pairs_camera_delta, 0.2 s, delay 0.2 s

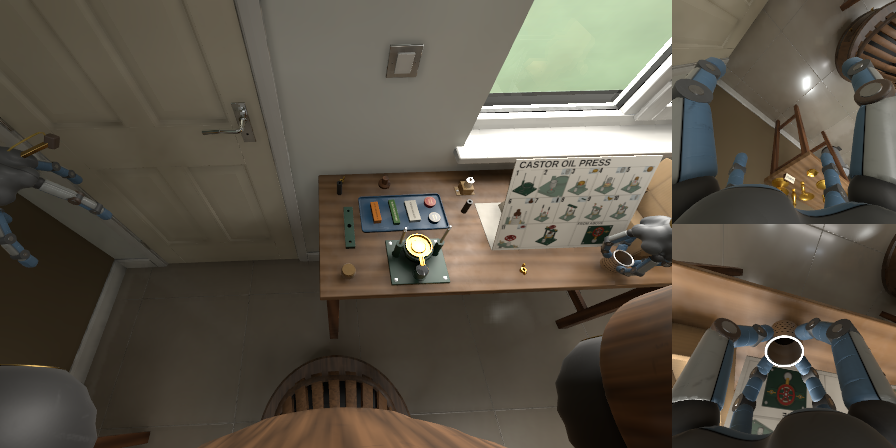R 873 106 887, 0 53 85, -89 -39 25, 50, tips 0 -34 179, 35 0 178, 0 36 178, -35 0 178. L -631 -18 651, 0 54 84, 100 -4 3, 195, tips 0 110 179, 110 0 179, 0 -110 179, -110 0 179. Base. Camera 855, 0 -54 -84

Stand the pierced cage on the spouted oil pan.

R: position x=+1 y=-6 z=-10 grip=-16 thumb thumb_x=+0 thumb_y=+12 thumb_z=-5 index index_x=-17 index_y=+0 index_z=-7 middle middle_x=+0 middle_y=-18 middle_z=-7 ring ring_x=+17 ring_y=+0 ring_z=-7 | L: position x=+0 y=+0 z=+0 rotation rx=+0.1 ry=+0.0 rz=+0.0 | base forward=+0 left=+0 turn_left=+0.0
